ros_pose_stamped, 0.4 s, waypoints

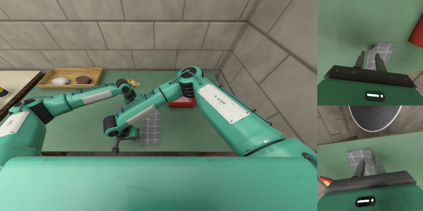R 326 126 52, 4 -35 -94, 0 94 -35, 32. L 540 126 53, -6 -34 -94, 0 -94 34, 32. Base. Head 0 54. Camera 128 3 665, 58 0 -81, 0 -100 0
right_pose: {position: {x: 0.3263, y: 0.1264, z: 0.0524}, orientation: {x: -0.004, y: 0.984, z: -0.176, w: 0.018}}
right_gripper: {position: 0.0319}
left_pose: {position: {x: 0.5402, y: 0.1263, z: 0.0535}, orientation: {x: 0.984, y: -0.004, z: -0.027, w: 0.175}}
left_gripper: {position: 0.0321}
base: {forward: 0.0000, left: 0.0000, turn_left: 0.000}
head: {pan: 0.002, tilt: 0.949}

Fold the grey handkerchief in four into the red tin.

right_pose: {position: {x: 0.3276, y: 0.1201, z: 0.0543}, orientation: {x: -0.023, y: 0.986, z: -0.165, w: 0.021}}
right_gripper: {position: 0.0349}
left_pose: {position: {x: 0.5397, y: 0.1265, z: 0.0560}, orientation: {x: 0.986, y: 0.015, z: -0.031, w: 0.165}}
left_gripper: {position: 0.0351}
base: {forward: 0.0000, left: 0.0001, turn_left: 0.000}
